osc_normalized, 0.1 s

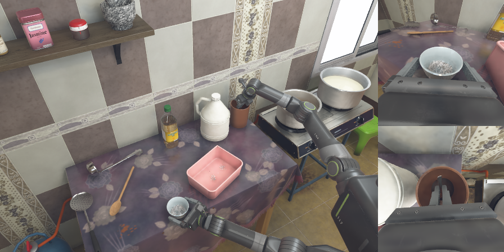R 401 -825 133, 22 -37 -90, -86 -50 0, 6. L 788 -224 39, 75 -61 -27, -63 -78 0, 110. Camera 755 477 1165, -3 -75 -67, -100 7 -3

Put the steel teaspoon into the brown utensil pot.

[0.000, 0.001, -0.051, 0.000, 0.000, 0.000, 0.90, 0.000, 0.000, 0.000, 0.000, 0.000, 0.000, -1.00]
